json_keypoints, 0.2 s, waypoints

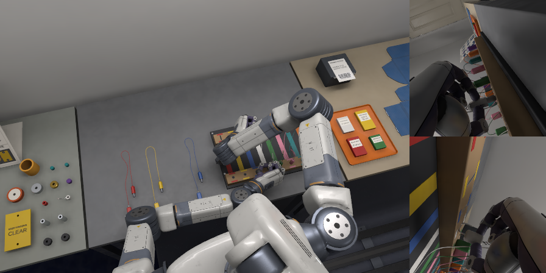R 521 -312 867, -6 -92 -39, 100 -5 -3, 4, tips 18 33 106, 18 60 108, 7 44 66, -10 42 58, -22 41 53. L 371 -295 863, 84 -42 -34, 42 90 -7, 2, tips 17 -34 106, 19 -57 108, 7 -44 65, -10 -43 57, -22 -41 52. Base. Camera 44 86 1936, 43 -16 -89, -34 -94 0
{"right": {"points": [528.3, -201.8, 913.3, 508.7, -311.5, 867.2, 532.8, -312.8, 866.4], "thumb": [17.8, 32.9, 106.2], "index": [18.1, 59.8, 108.0], "middle": [6.6, 44.4, 66.0], "ring": [-9.8, 42.1, 58.3], "little": [-21.5, 41.0, 53.1]}, "left": {"points": [269.7, -244.6, 904.6, 375.2, -284.7, 862.5, 366.0, -304.5, 864.0], "thumb": [17.0, -34.0, 106.5], "index": [18.7, -57.3, 107.7], "middle": [6.8, -44.5, 64.6], "ring": [-9.9, -42.6, 57.5], "little": [-21.8, -41.4, 52.0]}, "base": [0.0, 0.0, 0.000]}

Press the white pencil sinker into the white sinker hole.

{"right": {"points": [528.9, -202.1, 913.1, 511.1, -311.8, 866.7, 531.1, -312.9, 866.0], "thumb": [18.0, 35.5, 105.1], "index": [18.1, 56.5, 106.7], "middle": [6.6, 44.2, 65.8], "ring": [-9.8, 42.6, 57.7], "little": [-21.2, 41.0, 52.7]}, "left": {"points": [269.7, -243.7, 907.2, 374.9, -284.4, 865.1, 366.5, -302.7, 866.5], "thumb": [18.5, -40.5, 102.9], "index": [19.5, -51.6, 105.4], "middle": [6.8, -44.4, 65.0], "ring": [-9.9, -42.2, 57.8], "little": [-21.5, -41.4, 51.9]}, "base": [0.0, 0.1, 0.000]}
